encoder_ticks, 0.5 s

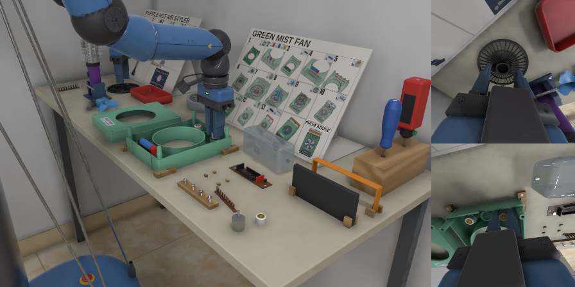R joints -25 12 68 0 -80 11, 460 -40 47, 0 0 -100, 24 -97 0, 19. L joints 55 20 57 0 -76 -86, 341 591 44, 0 0 -100, -52 -86 0, 52. Torso joints 805. Base. Camera 85 -911 451, 36 83 -42, 92 -40 0
1765,2188,2817,2046,1137,2173,19,2675,2271,2691,2047,1185,1067,52,805,0,0,2048

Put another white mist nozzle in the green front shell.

1766,2194,2789,2047,1159,2171,10,2674,2272,2690,2046,1185,1068,52,805,0,0,2048
